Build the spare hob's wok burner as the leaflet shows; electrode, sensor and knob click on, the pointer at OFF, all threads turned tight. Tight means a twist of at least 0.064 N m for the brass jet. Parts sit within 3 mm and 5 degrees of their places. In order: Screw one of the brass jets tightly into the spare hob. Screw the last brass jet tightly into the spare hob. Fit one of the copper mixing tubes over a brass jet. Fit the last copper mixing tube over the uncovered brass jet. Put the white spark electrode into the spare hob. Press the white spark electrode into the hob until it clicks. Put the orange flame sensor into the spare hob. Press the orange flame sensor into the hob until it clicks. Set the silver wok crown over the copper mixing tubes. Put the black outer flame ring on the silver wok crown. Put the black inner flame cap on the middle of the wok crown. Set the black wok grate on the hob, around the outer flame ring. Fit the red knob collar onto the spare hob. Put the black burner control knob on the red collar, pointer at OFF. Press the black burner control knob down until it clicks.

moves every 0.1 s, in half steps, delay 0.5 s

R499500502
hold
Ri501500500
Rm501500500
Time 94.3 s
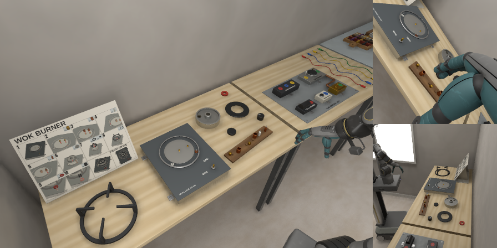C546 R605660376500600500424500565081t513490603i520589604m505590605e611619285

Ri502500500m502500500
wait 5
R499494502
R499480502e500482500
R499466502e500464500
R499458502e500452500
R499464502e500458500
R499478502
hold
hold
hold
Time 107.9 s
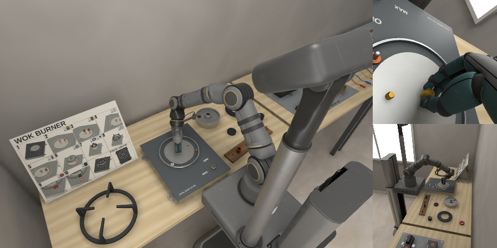C546 R491721426499600500481500402006t512529605i519549605m505547604e545633414

R504500497498610499500
R504500497500578500500t506518494i499492497
R504500497500554500500
R501500498500542500500
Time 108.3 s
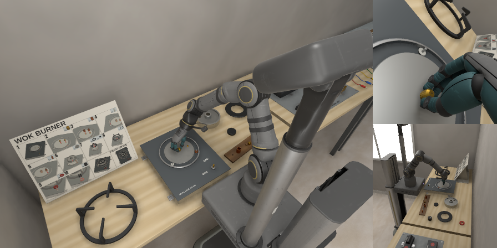C546 R491720426500600500414500448006t512529605i519548605m506547604e555623406

R501500498500538500500
R499500497500538500500
R499500497500538500500
R500502496498538499500e488494474
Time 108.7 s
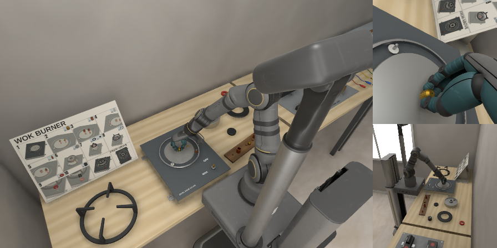C546 R491720426500600500400500507006t512529605i520549605m506547605e559616396

R500502496498534499500
R500500496498532499500
R499500497500532500500
R499500497500532500500
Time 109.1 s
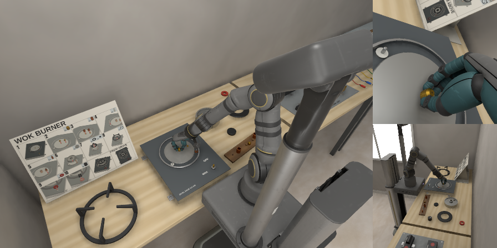C546 R491720426499600500405499530006t512530605i520549605m506547605e561615393

R499500497500532500500
R499500497500532500500
R499502497500532500500t506516494i498490496
R499502497501534498500
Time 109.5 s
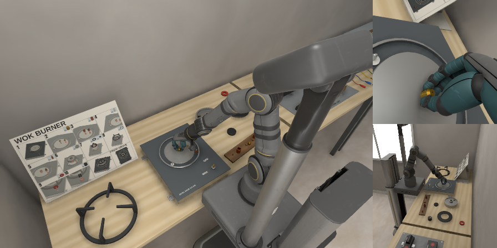C546 R491721426500600499413500548006t512530605i520549605m506548605e558614388

R499502497501540498500
R498500499501550498500
R496498498500556500500
R496498498502560501500
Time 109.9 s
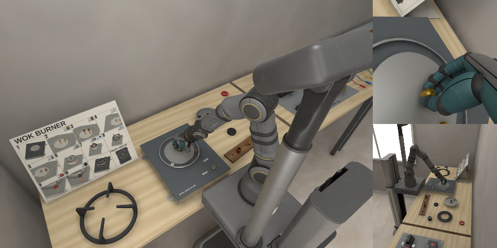C546 R491721426500600499423500564006t512530605i520549605m506548605e552613380

R496498500502572501500
R497498501500596500500
R497498501500620500500
R497500501501636498500
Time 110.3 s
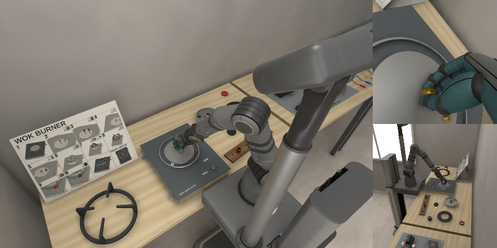C546 R491721426500600499441501581005t514531604i521550605m506548605e544615369

R497500501503642499500
R499500502503642499500
R499498502501642498500
R500498504500642500500t503515494i497489495
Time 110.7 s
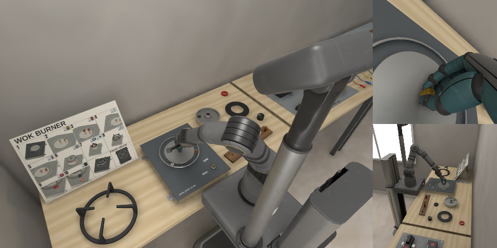C546 R491721425500600499483501599005t514531604i521550605m506548605e536620356

R500498504500644500500
R501498503500644500500
R503498504498644499500t502516494m500499500
R503498504498642499500
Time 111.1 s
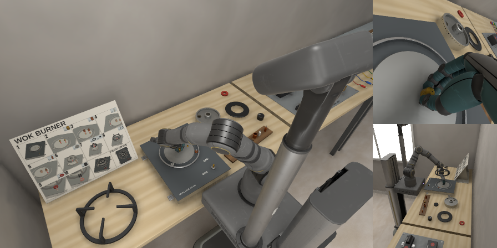C546 R491721425500600500560500580005t515531604i521550605m506547605e527626360

R503496504498634499500
R503496504498614499500
R505494503498584499500
R505496503500550500500
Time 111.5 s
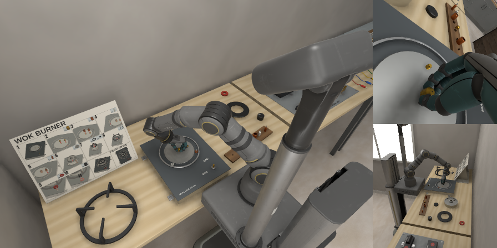C546 R491721425500600500600500510005t515530605i520550605m506546604e523631384

hold
hold
hold
hold
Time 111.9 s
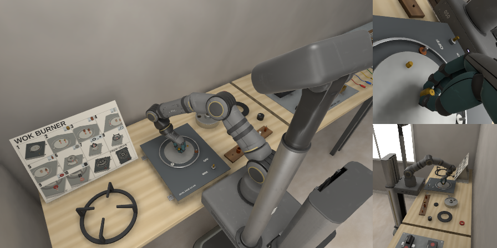C546 R490721426500600500581500441006t514530605i520549605m505547605e531639408

Rt501510497i499494498e508504511
Rt500502500i500499500m500499500
Rt500499500i500501500m500501500
Rt501499500i500502500m500502500
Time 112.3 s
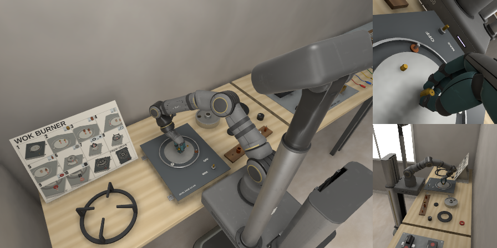C546 R490721426500600500571500429006t514530605i520549605m505547605e535641414

R506498501500494500500t501499499i500502500m500503500
R506498501500486500500t501499499i500503500m500503500
R504496500500468500500t500494499i500508500m500509500
R502498501499446502500t500493499i500507500
R500498500499416502500i500504501
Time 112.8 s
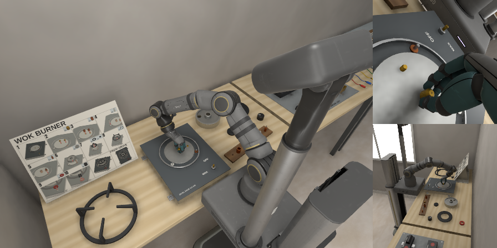C546 R491721426500600500571500429008t513528605i520550605m505547605e536642415

R500500500500388500500t500498500
R500498500500370500500
R500498500500364500500t500501501
R502498501500362500500
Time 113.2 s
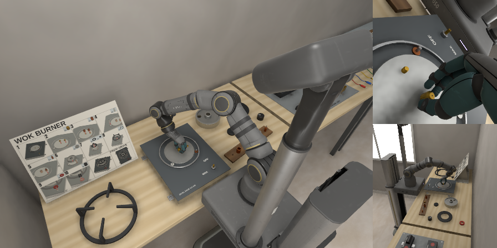C546 R491720426500600500576500435016t513524605i520554605m505552605e536642415

R502498501502362501500
R502498501502362501500
R502498501500362500500
R502498501500362500500
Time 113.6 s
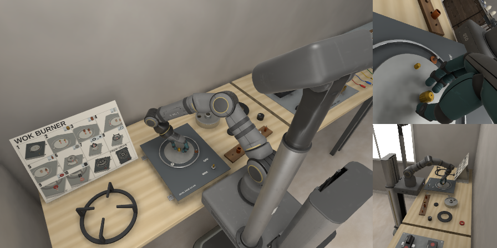C546 R491720426500600499599500486026t513519604i520558606m505558605e534639411

R502500501500362500500
R502500501500362500500
R503500499500362500500
R501500498500362500500
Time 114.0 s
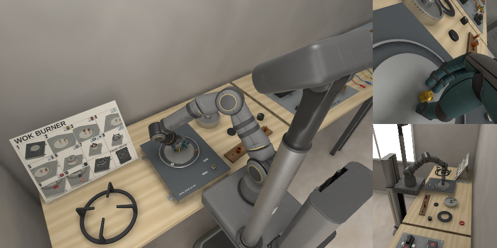C546 R491720426500600500578501562025t513520605i520558606m505558605e538630406

R501500498499360502500
R500500500499360502500e553486485
R503500499497362501500
R504498500498362499500
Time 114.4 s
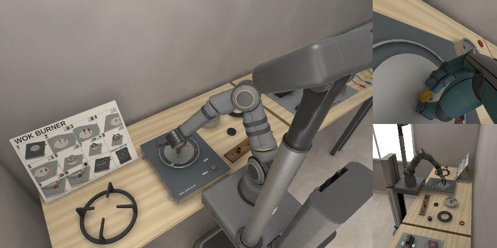C546 R491720426500600500509500600025t513520605i520558606m505558605e550620399

R502498501499362502500
R500498504499362502500
R499498506499362502500e498546579
R502500505499362502500
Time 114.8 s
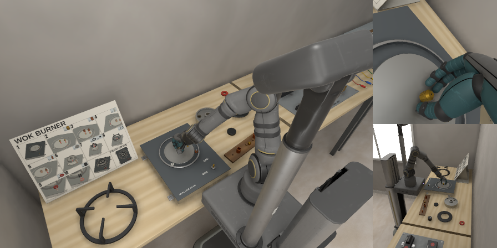C546 R491720426500600500433500575025t513520605i520558606m505558605e560614392

R503500504500362500500
R504500502498362499500
R503500504500362500500
R504502502500362500500
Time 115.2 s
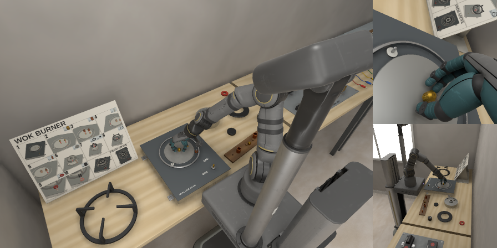C546 R491720425500600500400500503025t513520605i520558606m505558605e566618401

R502502501500362500500
R502500501501362498500
R500500500501362498500
R501498498501362498500
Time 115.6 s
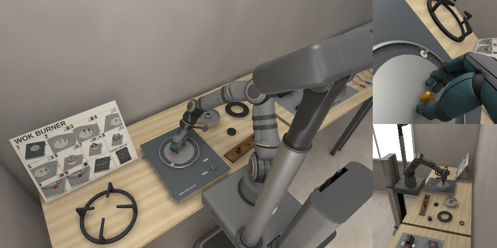C546 R491720425499600500429500429025t513520605i520558606m505558605e562628413

R501498498500366500500
R501498498500386500500
R500498500500410500500
R500498500501446498500
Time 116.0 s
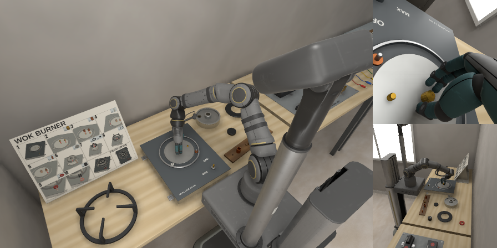C546 R491720426499600500503500400025t513520605i520558606m505558605e551639421

hold
R501498498500492500500
hold
hold
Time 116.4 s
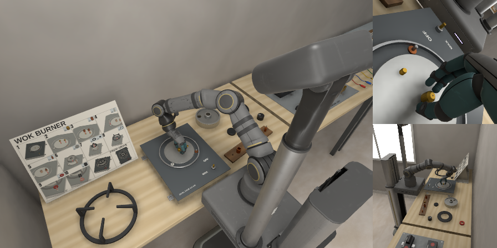C546 R491720426499600499572500430025t513520605i520558606m505558605e540645419

hold
R501500503t499506500i500493500m500495500
R499502502503500499500
Rt500506500i500493500m500495500
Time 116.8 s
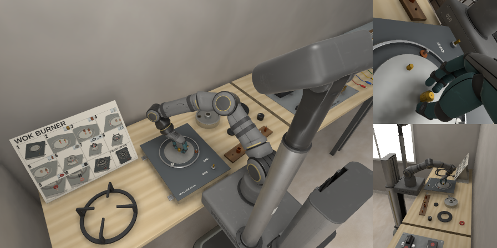C546 R491720426500600499586499449025t513520605i520558606m505558605e537645417

Rt500506500i499493500m500495500
Rt500506500m500495500
R500500500500504500500t500501499i500497499m500495500
R500500500500522500500t501507498i499495498m500498499
R500500500499548502500t501514495i499492497m500497497
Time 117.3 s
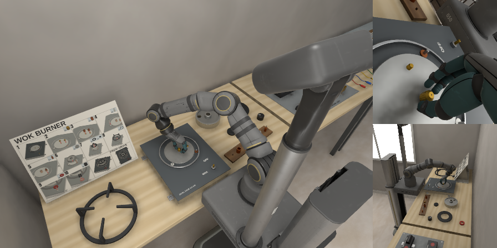C546 R491720426500600500586500449017t513524605i521553606m505555605e537645417

R501498503499584502500t502519493i498490496m499495496
R502498501499612502500
R502498501500630500500t503515495m500495498
R502498501500638500500t504516494m500495498
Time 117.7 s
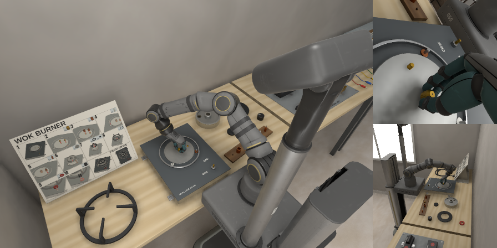C546 R491720426500600501586500449009t513527605i520548606m505549606e537645417

R500496500500640500500t504515495
R500496500499640502500t504517494
R500496500499640502500t505517494i497490497m500494498
R500498500499640502500t504512496i498493497m500497499
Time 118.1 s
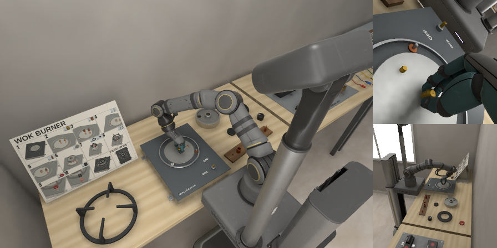C546 R491721426500600501559501419005t511530604i521547605m505548604e541644419

R500498500497640501500t505514495i497491497m500496499
R500498500499640502500t504516494i497491496m500496498
R500498500499640502500t505519493i497490496m500495498
R500498500500640500500
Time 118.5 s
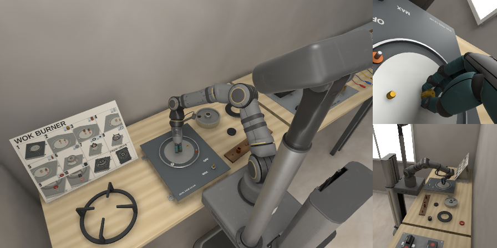C546 R491721426500600501483501402005t511530604i521547605m505548604e553637420

R499498502500638500500
R501498503500638500500
R501498503502638501500e461468428
R499498502502640501500
